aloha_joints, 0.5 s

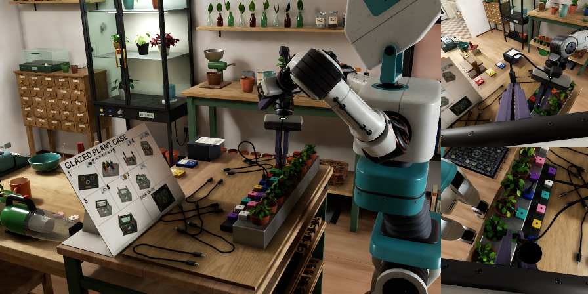R joints 94 45 -94 107 112 -67 -44, 413 -69 123, -10 46 -88, 98 21 0, 12. L joints 150 45 -118 130 -88 37 55, 442 30 351, 60 -54 -59, -65 -76 4, 4. Torso joints 399. Base. Camera -57 1386 721, 41 -85 -33, -90 -43 -3
[2.616, 0.777, -2.064, 2.269, -1.544, 0.649, 0.963, 0.03, 1.647, 0.781, -1.641, 1.876, 1.951, -1.170, -0.765, 0.09, 0.399, 0.000, 0.000, 0.000]

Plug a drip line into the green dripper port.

[2.613, 0.777, -2.065, 2.264, -1.541, 0.647, 0.957, 0.00, 1.621, 0.776, -1.652, 1.873, 1.928, -1.150, -0.770, 0.00, 0.398, 0.000, 0.000, 0.000]
